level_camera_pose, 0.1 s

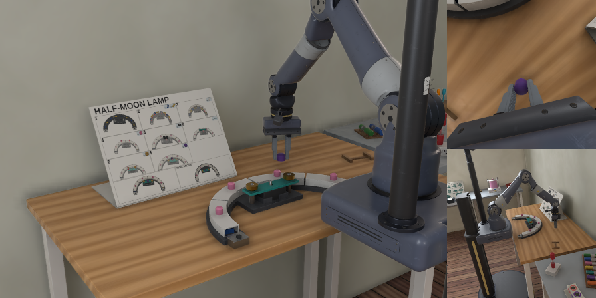R 172 575 1619, 0 100 0, -100 0 -7, 26. Base. Camera 612, 0 32 95, 100 1 0
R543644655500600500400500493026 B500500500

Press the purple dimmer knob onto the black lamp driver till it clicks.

R542634651500600500400500493017
